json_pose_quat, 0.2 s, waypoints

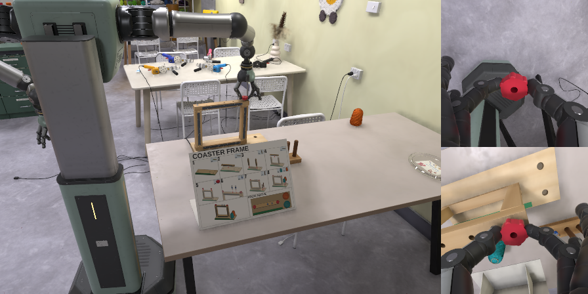R 389 -679 1043, 0 1 -100, -1 -100 -1, 24, tips 0 -23 145, 23 78 145, 0 19 147, -23 77 145. L 304 296 886, 21 -2 -98, 70 -70 16, 25, tips 0 23 144, 23 -78 145, 0 -20 146, -23 -78 145. Base. Camera -1122 -410 1594, 87 -8 -49, -9 -100 1
{"right": {"position": [0.389, -0.679, 1.043], "rotation": [0.003, -1.000, 0.003, -0.001], "gripper": 0.024, "thumb": [0.000, -0.023, 0.145], "index": [0.023, 0.078, 0.145], "middle": [0.000, 0.019, 0.147], "ring": [-0.023, 0.077, 0.145]}, "left": {"position": [0.304, 0.296, 0.886], "rotation": [0.049, 0.916, 0.387, 0.095], "gripper": 0.025, "thumb": [0.000, 0.023, 0.144], "index": [0.023, -0.078, 0.145], "middle": [0.000, -0.020, 0.146], "ring": [-0.023, -0.078, 0.145]}, "base": [0.000, 0.000, 0.000]}

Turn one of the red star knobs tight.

{"right": {"rotation": [0.003, -1.000, -0.001, -0.001], "gripper": 0.009, "thumb": [0.000, -0.017, 0.143], "middle": [0.000, 0.010, 0.144], "ring": [-0.023, 0.078, 0.145]}, "left": {"gripper": 0.011, "thumb": [0.000, 0.015, 0.142], "middle": [0.000, -0.008, 0.142]}}
